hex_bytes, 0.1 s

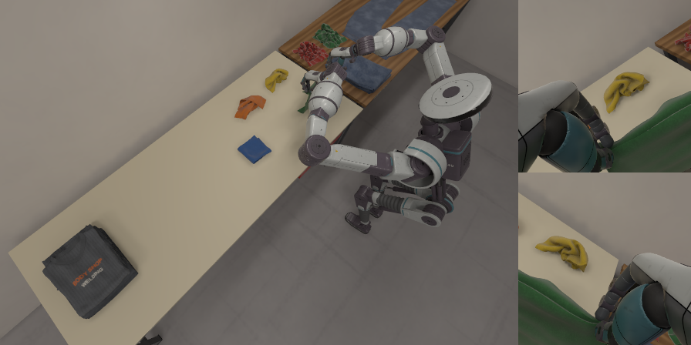R 474 1171 1262, -3 100 3, -73 -4 68, 1, tips 22 48 152, 30 70 154, 6 70 153. L 322 1175 1094, -3 100 2, 74 4 -67, 0, tips 21 -50 151, 29 -71 154, 6 -69 153. Base. Camera 2178, 2 90 43, 100 -2 0

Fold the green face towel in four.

7FC780859800800800FFF8008008008008008008008008007FF88585A800800800FFF800800800800800800800800800800800800
